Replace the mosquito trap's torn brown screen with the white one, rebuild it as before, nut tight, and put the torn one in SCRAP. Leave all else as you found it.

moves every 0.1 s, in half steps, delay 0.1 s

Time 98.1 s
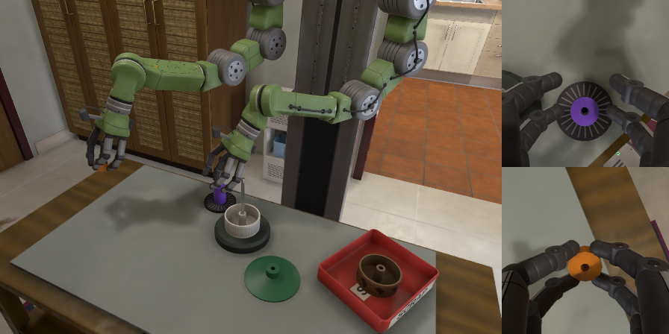C532 R402620440464588470430496571009t519487645i518512646m482513645r482486645e481576510 L477631438448582477460500592045t519531646i518469646m482469646r482531646e579590485

L502522501t500488500i500511500m500511500r500488500
Lt500488500i500511500m500511500r500488500
Lt500490500i500512500m500511500r500488500
Lt500495500i500505500m500499500r500501500
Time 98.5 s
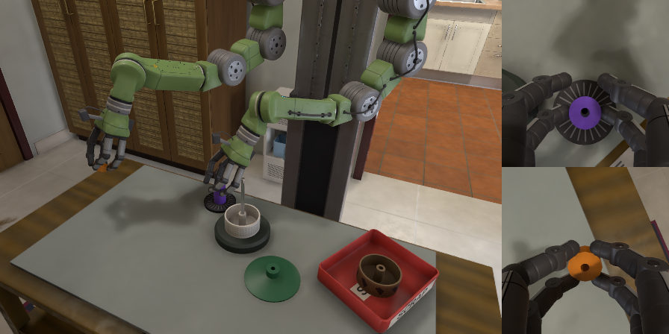C532 R402620440464588470430496571009t519487645i518512646m482513645r482486645e481576510 L477635438447582477460500592021t519518647i518480646m482478647r482522647e580591485

Lt500497500i500505500
L504490501t500498499i500502499m500507498r500492497
L503472500t500495498i500507497m500513497r500486496
L500440500t500492496i500512494m500519494r500481494
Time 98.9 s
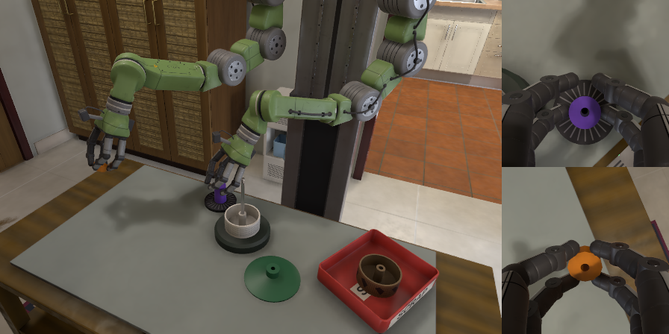C532 R402620440464588470430496571009t519487645i518512646m482513645r482486645e481576510 L477633438448582477460500592011t519513646i518486646m482478647r482522647e580591485

L502416501t500492496i500513494m500520493r500480493
L502398501i500508496
L503390500t500499500i500501500m500516495r500485495
L504386495t500505502i500493503m500507498r500493498
